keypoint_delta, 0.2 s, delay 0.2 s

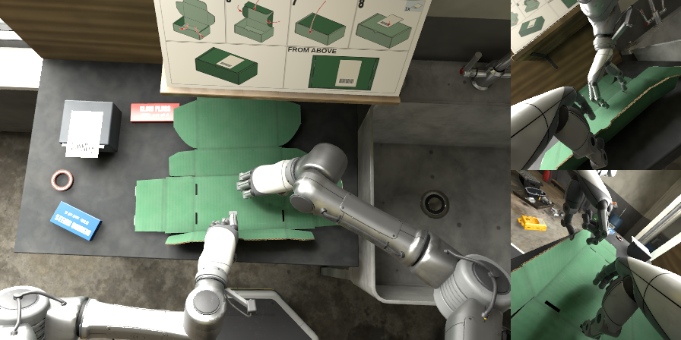R 33 1049 163, -1 100 1, -100 0 -4, 68, tips 12 9 134, 24 93 136, 7 93 135, -12 94 131. L -50 1013 56, 5 97 25, -11 25 -96, 22, tips 15 -24 123, 17 -78 123, 6 -47 80, -11 -44 71. Base. Camera 1079, 1 98 20, 100 -1 0

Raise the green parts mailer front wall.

R500515500504499501495499500t500500500i500500500m500500500r500500500 L500502501499501496501499505t500500499i500500500m500500501r500500500 B500500500
